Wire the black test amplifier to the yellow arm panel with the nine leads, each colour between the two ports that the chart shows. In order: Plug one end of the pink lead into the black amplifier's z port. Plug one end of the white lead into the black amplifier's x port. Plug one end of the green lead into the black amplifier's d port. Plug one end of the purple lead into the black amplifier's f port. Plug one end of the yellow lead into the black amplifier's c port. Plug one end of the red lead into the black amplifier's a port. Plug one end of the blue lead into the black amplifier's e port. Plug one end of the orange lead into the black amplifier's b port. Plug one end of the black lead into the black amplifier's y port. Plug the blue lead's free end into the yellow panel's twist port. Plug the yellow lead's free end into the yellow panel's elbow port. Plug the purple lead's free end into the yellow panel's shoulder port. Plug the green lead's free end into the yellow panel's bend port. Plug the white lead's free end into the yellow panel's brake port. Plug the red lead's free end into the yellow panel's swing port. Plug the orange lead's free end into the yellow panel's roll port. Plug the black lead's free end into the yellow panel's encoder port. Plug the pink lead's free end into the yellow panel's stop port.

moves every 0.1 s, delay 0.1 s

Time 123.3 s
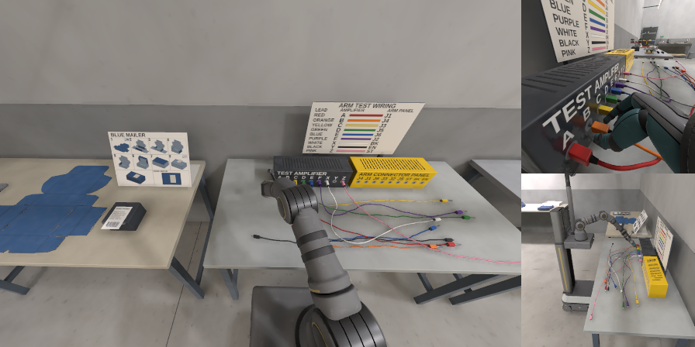C545 R533679405502570571600500498012t512522605i513556605m505536562e521596313

Rt501503500i500499500
Rt501505500i500496500
hold
Rt500505500i500496500
Rt500505500i500496500
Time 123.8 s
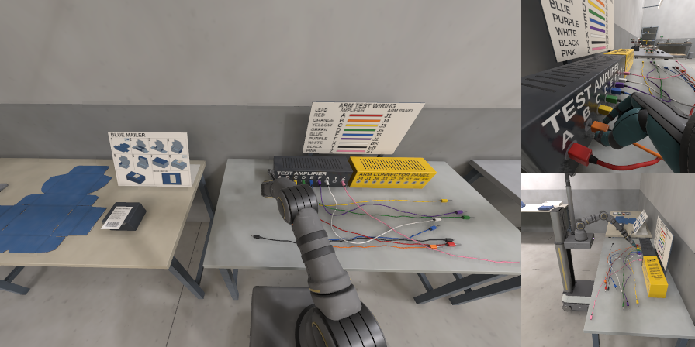C545 R533679405502571571600500498006t513527605i513553605m505536562e521596313

Rt500499500
Rt500501499i500499500
Rt500506498i500497499
Rt501511497i501493498m500500498
Rt501512497i502491497m500500497
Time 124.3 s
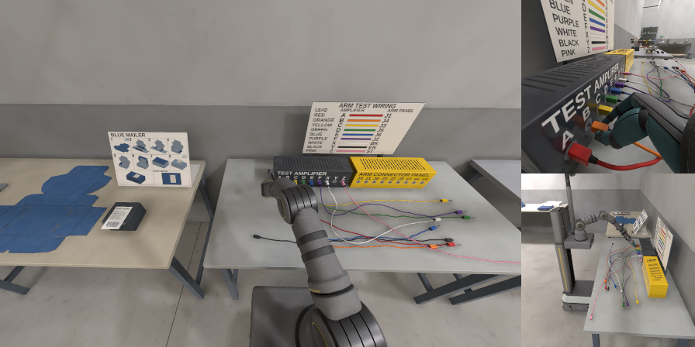C545 R533679405502571571600500498004t513528604i513551605m505536562e521596313

hold
Rm500500497
Ri501491497
Rm500500497
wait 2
Rm500500497
